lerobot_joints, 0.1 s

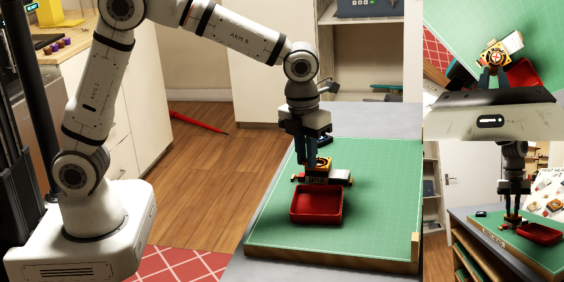R joints 2 21 99 0 60 -48, 576 -16 92, 0 0 -100, 72 -69 0, 18. Torso joints 394. Camera 549 -1164 685, -14 90 -42, 99 9 -12
{"j1.pos": 1.7, "j2.pos": 21.0, "j3.pos": 99.5, "j4.pos": -0.2, "j5.pos": 59.6, "j6.pos": -48.1, "grip.pos": 16, "t1.pos": 393.8}

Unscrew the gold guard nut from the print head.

{"j1.pos": 1.8, "j2.pos": 21.0, "j3.pos": 99.5, "j4.pos": -0.2, "j5.pos": 59.5, "j6.pos": -77.6, "grip.pos": 0, "t1.pos": 393.8}
